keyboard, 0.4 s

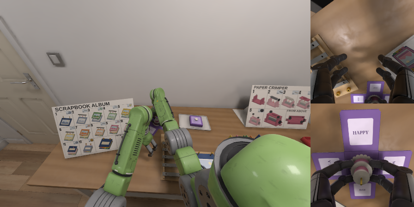R 13 642 556, 0 100 0, 86 0 -52, 30, tips 19 -25 131, 18 22 130, -18 20 130, -18 -23 131. L -59 580 319, 0 100 0, -85 0 53, 73, tips 18 45 146, 18 -45 146, -18 -44 146, -18 44 146. Base. Camera 650, 0 64 77, 100 0 0

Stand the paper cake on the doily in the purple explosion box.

R> z6 thumb 0 -6 1 index 0 7 1 middle 0 7 1 ring 0 -8 2 L> x35 thumb 0 -15 -7 index 0 19 -7 middle 0 18 -7 ring 0 -18 -7
